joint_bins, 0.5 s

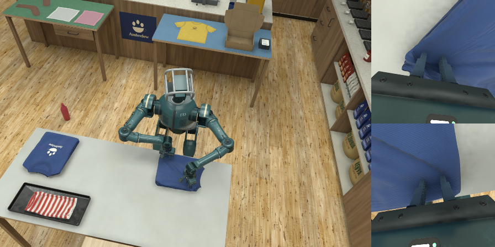R joints 88 18 -93 115 -93 87 98, 331 -3 822, 0 1 -100, -1 -100 -1, 30. L joints 96 39 -102 89 -85 81 -5, 513 191 826, 1 -1 -100, -81 -58 0, 29. Torso joints 279. Base. Camera 1532 227 2618, -66 -7 -75, -18 98 7

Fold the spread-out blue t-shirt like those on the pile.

128 128 128 128 128 128 128 72 128 132 128 128 128 128 125 68 128 128 128 128
